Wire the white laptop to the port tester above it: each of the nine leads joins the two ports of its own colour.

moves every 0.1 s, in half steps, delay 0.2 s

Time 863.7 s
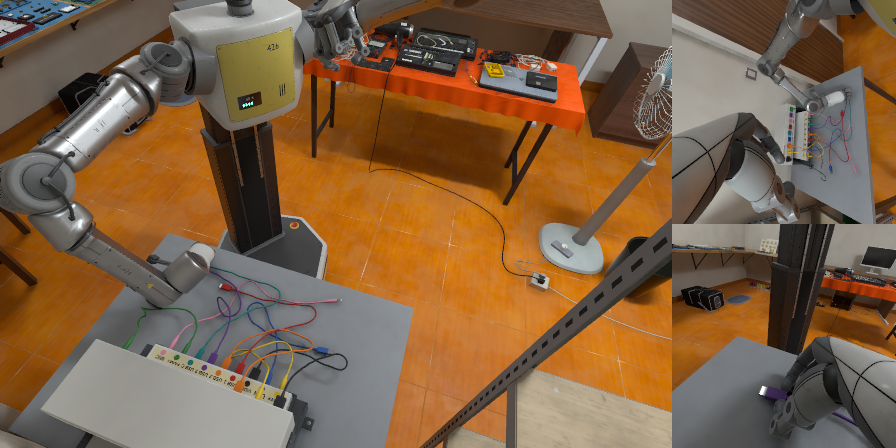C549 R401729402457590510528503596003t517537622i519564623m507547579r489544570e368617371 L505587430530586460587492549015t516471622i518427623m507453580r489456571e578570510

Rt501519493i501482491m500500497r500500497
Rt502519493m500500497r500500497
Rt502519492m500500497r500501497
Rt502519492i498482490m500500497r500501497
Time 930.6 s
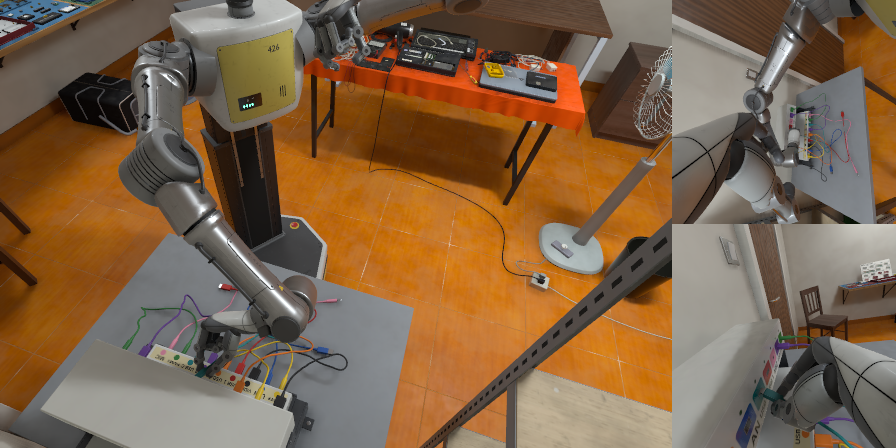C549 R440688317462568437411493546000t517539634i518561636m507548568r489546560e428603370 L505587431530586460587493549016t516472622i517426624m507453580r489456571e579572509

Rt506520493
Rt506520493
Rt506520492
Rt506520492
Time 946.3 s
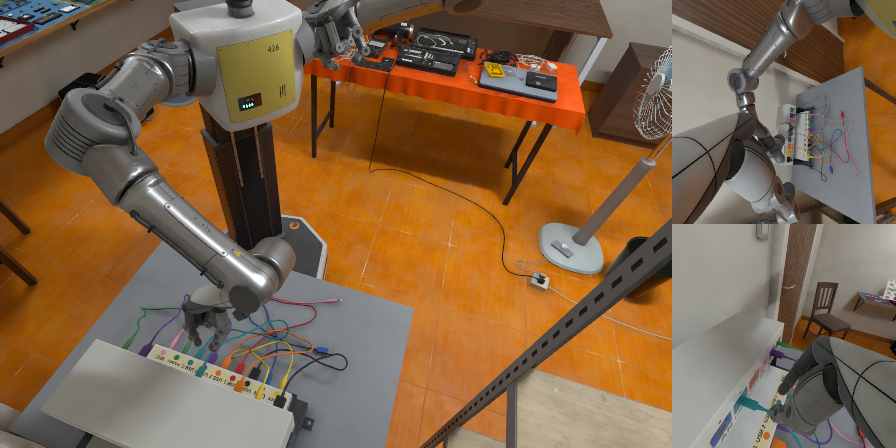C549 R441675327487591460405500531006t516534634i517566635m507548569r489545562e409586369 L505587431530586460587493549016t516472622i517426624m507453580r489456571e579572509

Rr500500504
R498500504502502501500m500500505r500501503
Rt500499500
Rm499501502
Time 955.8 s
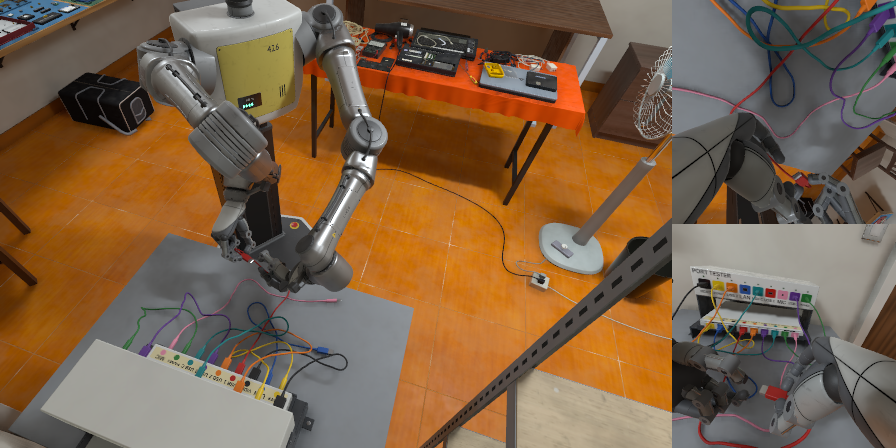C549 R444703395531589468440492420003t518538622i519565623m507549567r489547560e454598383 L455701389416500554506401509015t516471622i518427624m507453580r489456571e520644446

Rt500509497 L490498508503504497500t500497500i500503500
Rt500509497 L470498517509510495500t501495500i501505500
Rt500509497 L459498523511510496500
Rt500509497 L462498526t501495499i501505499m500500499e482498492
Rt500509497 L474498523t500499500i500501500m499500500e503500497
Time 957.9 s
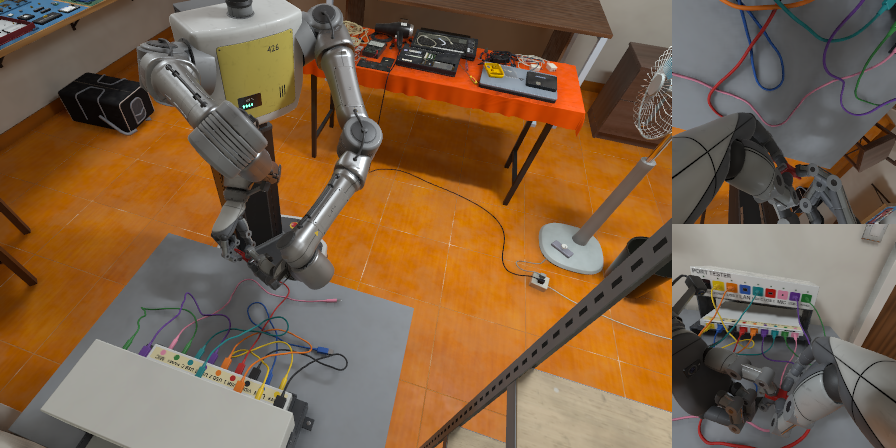C549 R444703395531589468440492420003t518538622i519565623m507549567r489547560e454598383 L446701394419498559504400503000t518459622i519438624m507453579r489456570e517643445

Rt500509497 Lt501490496m500500497r500500497
Rt500504498i501496498 Lt501490496m500500497r500500497
Rt500499500i500499500 Lt501490496m500500497r500500497
Ri500501500 Lt501490496m500500497r500499497
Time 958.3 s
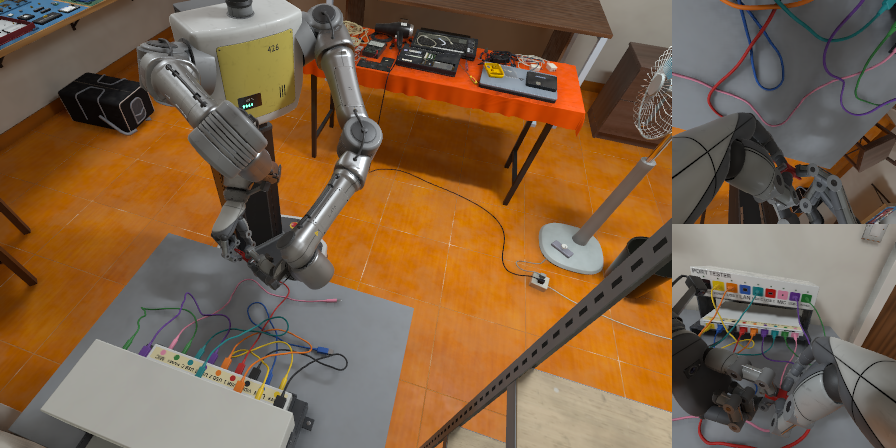C549 R444703395531589468440492420003t518538622i519565623m507549567r489547560e454598383 L446701395419498559504400503000t518459622i519439624m507453575r489456566e517644445

Lt501490496m500500497r500499497
Rt500499500i500501500 Lt501490496m500500497r500499497
Ri500501500 Lt501490496m500500497r500499498
Rt499495500i499505500m500500501 Lt501490496m500499498
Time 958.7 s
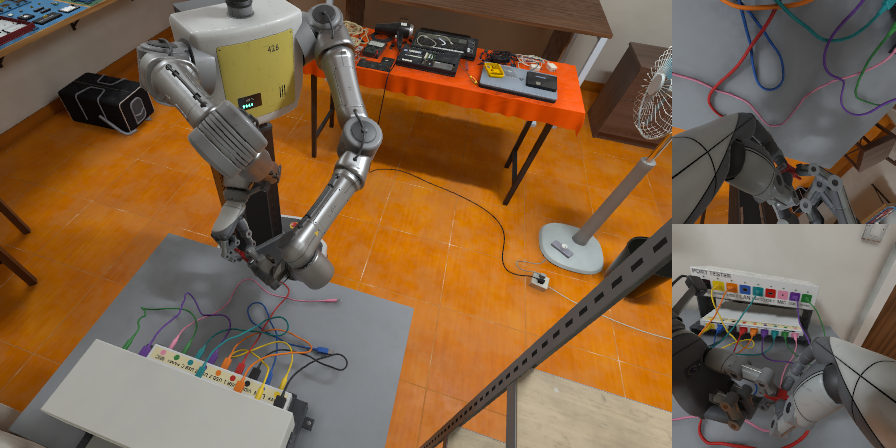C549 R444703395531589468440492420005t517536622i519566624m507549567r489547560e454598383 L446701394419498559504400503000t518459622i519439624m507453571r489455562e517643445

Rt499494500i499506500m500499506r500498505 Lt501490497m500499498r500498499
Ri499504500r500497507 Lt501490497
Ri500501500m500500506r500497507 Lt501490496
Rm500500506r500499505 Lt501490496
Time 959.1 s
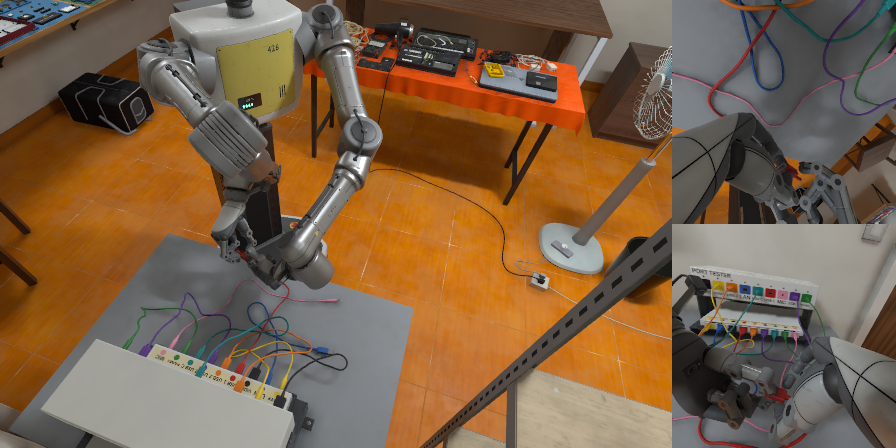C549 R444703395531589468440492420013t516531622i518572624m507548571r489546563e454598383 L446701394419498559504400503000t518459622i519439624m507452568r489453560e517643445

Rm500499505r500499504 Lt501490496
R500496504m500500502 L500498504497500501500t501490496i502511495
R498494505500504500500m500500502 L500496504491500505500t501490496
R495490506500506500500m500500502 L502496505489500504500t501490496
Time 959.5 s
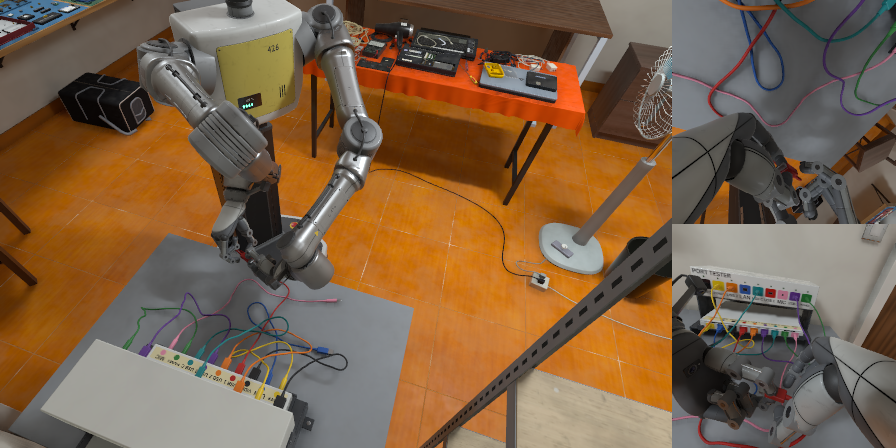C549 R444703395531589468440492420014t516529622i518572624m507547578r489543570e454598383 L446701394419498559504400503000t518459622i519439624m507452567r489453560e517643445

R495490506501506498500 Lt500490496
R498492505500504500500 L501498503497500501500t500490496
R498494504500502500500 Lt500490496
Lt500490496
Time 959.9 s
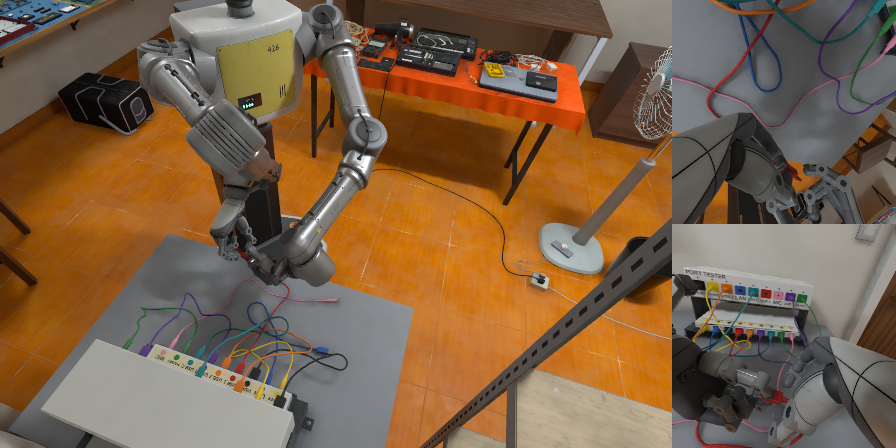C549 R443701396531589467437493423014t516529622i518572624m507547580r489543571e453597383 L446701395419500559506401508000t518459622i519439624m507452567r489453560e520644446

Lt500490496
Lt500490496
Lt500490496
Lt500490496
R501500503 Lt500490496
Lt500490496
Lt500490496
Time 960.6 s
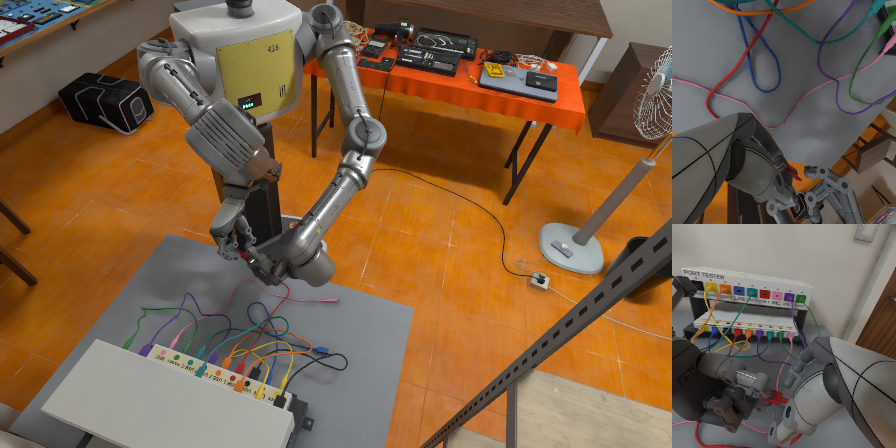C549 R443701396530589467437493423014t516529622i518572624m507547580r489543571e453596383 L446701395419500559507401508000t518459622i519439624m507452567r489453560e520644446

R500498504 Lt500490496
Lt500490496
Lt500490496
Rt499497503i499505504 Lt500490496
Rt497487510i498517511 Lt500490496
Rt494472512i498530511 Lt500490496
Rt494468507i500531505 Lt500490496
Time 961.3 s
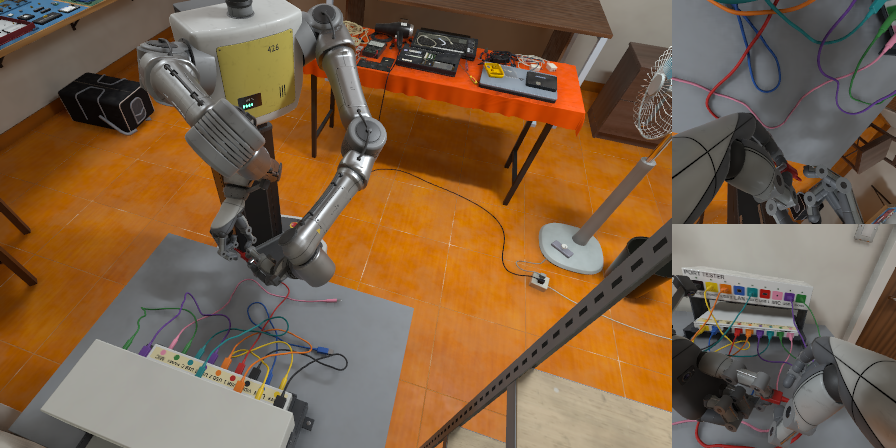C549 R443701396530589467437493423015t516529623i517574625m507547580r489543571e453597383 L446701395419500559507401508000t518459622i519439624m507452567r489453560e520644446

Rt496475500 Lt500490496
Ri501508499 Lt500490496
Lt500490496
Ri500501500 Lt500490496
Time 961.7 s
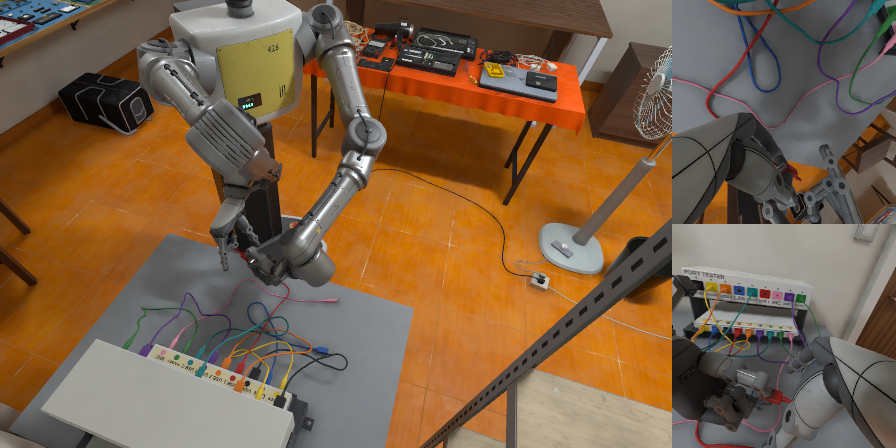C549 R443701396530589467437493423067t509495634i516610635m507547580r489543571e453597383 L446701395419500559507401508000t518459622i519439624m507452567r489453560e520644446

Rt501503501i500498501 Lt500490496
Rt501507501i500495501 Lt500490496
R498498504498502499500t502510501i500491501 Lt500490496
Rt502510500i500492500 Lt500490496
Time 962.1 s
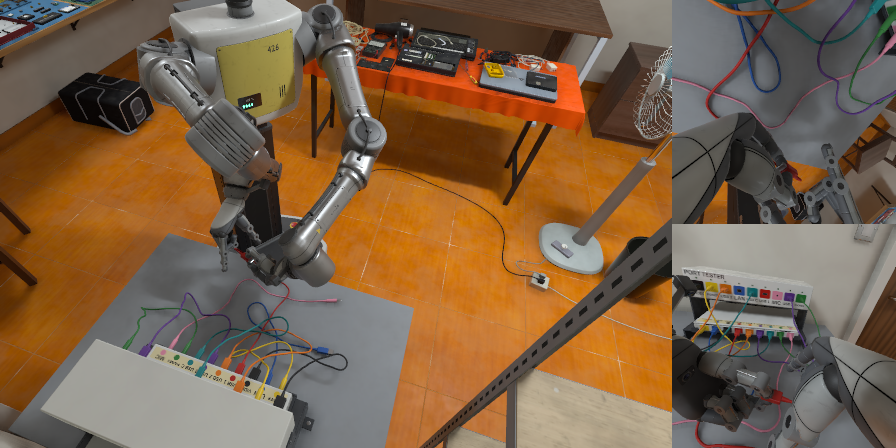C549 R443701396530589467437493423070t509492634i516609635m507547580r489543571e453597383 L446701395419500559507401508000t518459622i519439624m507452567r489453560e520644446

Rt502509499 Lt500490496
Rt502509500i500498498 Lt500490496
R501498503t502509500i500496499 Lt500490496
Rt502510500i500493499 Lt500490496
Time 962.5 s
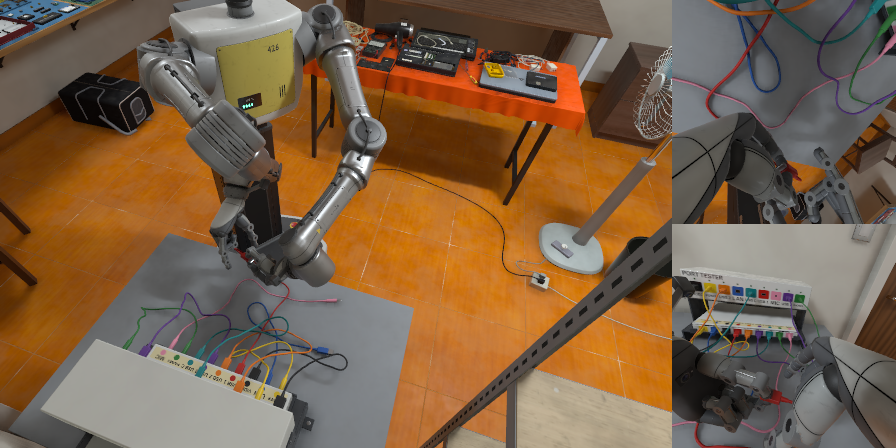C549 R443701396530589466436493424051t511505634i517598636m507547580r489543571e453597383 L446701395419500559507401508000t518459622i519439624m507452567r489453560e520644446

Rt502510500i500491500 Lt500490496
Rt502510500i500490500 Lt500490496
Rt501509500i499489500 Lt500490496
Rt501507500i499489500 Lt500490496
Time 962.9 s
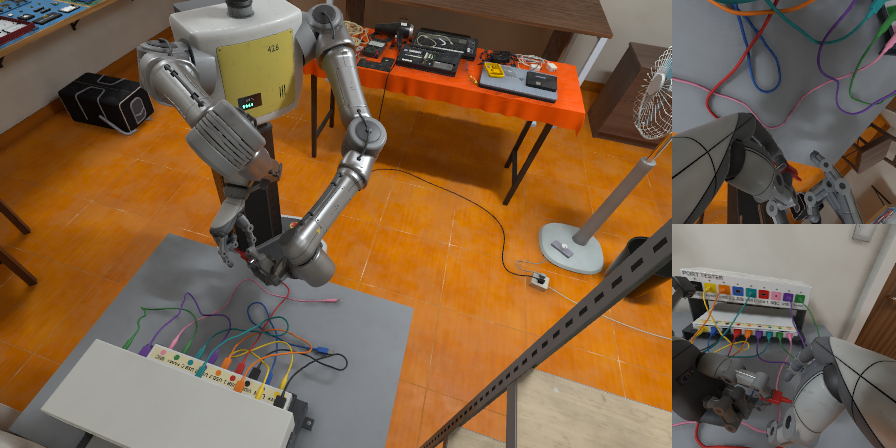C549 R443701396530589466436493424034t513517634i517589635m507547580r489543571e453597383 L446701395419500559507401508000t518459622i519439624m507452567r489453560e520644446

Rt501506500i500489500 Lt500490496
Rt501505500i500494500 Lt500490496
Rt500501500i500494500 Lt500490496
Rt500502500 Lt500490496
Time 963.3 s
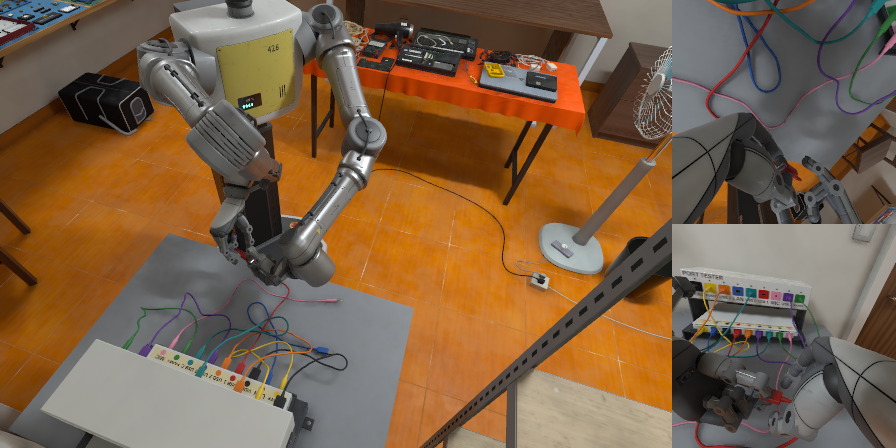C549 R443701396530589466436493424018t515527634i516576636m507547580r489543571e453597383 L446701395419500559507401508000t518459622i519439624m507452567r489453560e520644446

Rt500505499i501492498 Lt500490496
R501498503499500502500t500501500i500497500 Lt500490496
R501498503496500505500t500502500i500496500 Lt500490496
R502498505493500506500t500502501 Lt500490496
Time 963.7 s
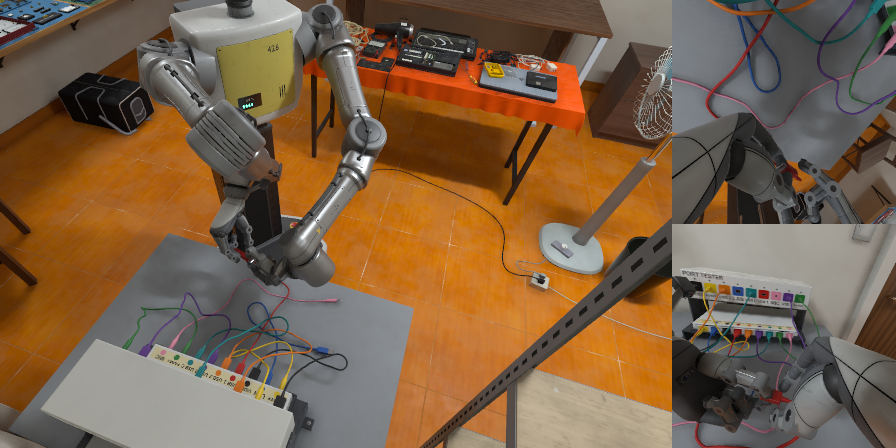C549 R443701396530589466436493424011t515531634i517569635m507547580r489543571e453597383 L446701395419500559507401508000t518459622i519439624m507452567r489453560e520644446

Rt500503500i500495500 Lt500490496
Rt501504500i501496500 Lt500490496
R499498502t501505500i501495500 Lt500490496
Ri500501500 Lt500490496
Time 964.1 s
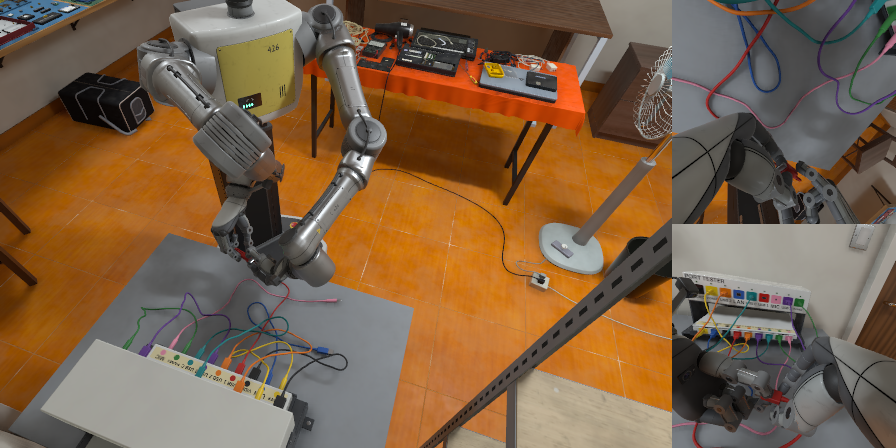C549 R443701396528589464436489424008t516532634i517566636m507547580r489543571e456599384 L446701395419500559507401508000t518459622i519439624m507452567r489453560e520644446

Rt499500500i500498500 Lt500490496
Rt501509497i502488496m500500499r500500499 Lt500490496
Rt502519493i504478491m500500496r500500497 Lt500490496
Rt503527489i505472487 Lt500490496
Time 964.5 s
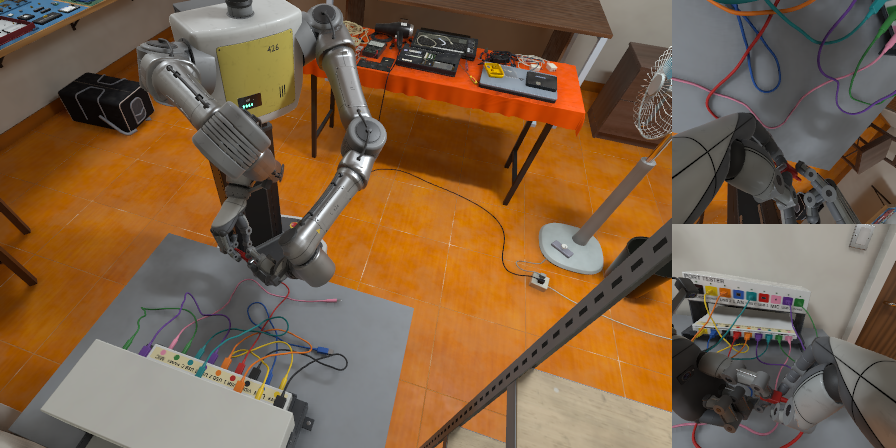C549 R443701396528589464436489424005t516535634i517565636m507547580r489543571e456598384 L446701394419500559507401508000t518459622i519439624m507452567r489453560e520644446

Rt503526489m500500497r500500497 Lt500490496
Rt503526490m500500497r500500497 Lt500490496
Rt503526490m500500497r500500497 Lt500490496
Rt502526490m500500497r500501497 Lt500492497i502509496
